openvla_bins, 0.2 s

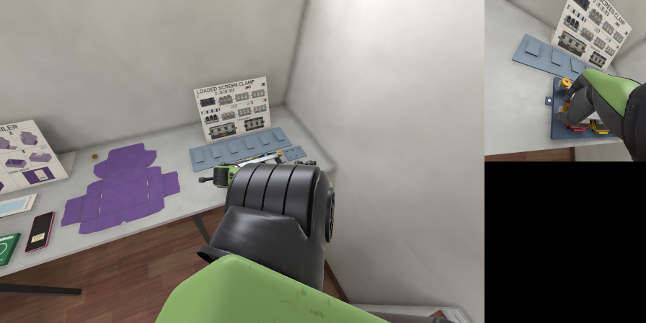R -78 87 857, 0 61 79, 5 -79 61, 17, tips 16 24 124, 15 69 126, 6 43 74, -10 40 66. Base. Head -68 53. Camera 803, 0 -61 -79

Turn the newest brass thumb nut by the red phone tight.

135 130 128 131 115 105 44 128 128 128 128 128 128 128 128 128 128 128 128 128 128 128 128 128
